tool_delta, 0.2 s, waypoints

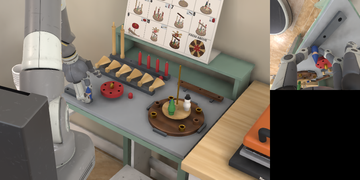R -166 1041 1387, 29 95 6, 7 -9 99, 19, tips 0 -23 176, 30 108 170, 0 19 178, -30 110 168. Camera 1095, 1 59 81, 100 -2 0

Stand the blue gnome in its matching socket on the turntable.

R499500498500500500485t500508497i500501499m500488496r500493505
